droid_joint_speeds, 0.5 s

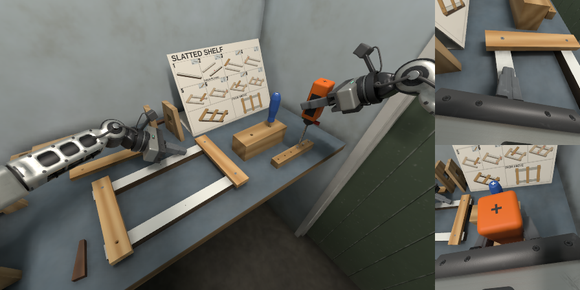R joints 47 63 -34 95 -89 55 -23, 568 -297 199, 63 51 -58, 63 -77 0, 42. L joints 58 37 -71 72 -63 47 -68, 558 84 37, 21 -80 -56, -97 -25 0, 0. Torso joints 378. Base. Camera 123 -5 457, 74 -5 -68, -6 -100 0

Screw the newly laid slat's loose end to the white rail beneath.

[-0.03, 0.00, -0.01, 0.00, -0.01, -0.03, -0.01, 0.99, 0.00, 0.00, 0.00, 0.00, 0.00, 0.00, 0.01, 1.00, 0.000, 0.000, 0.000, 0.000]
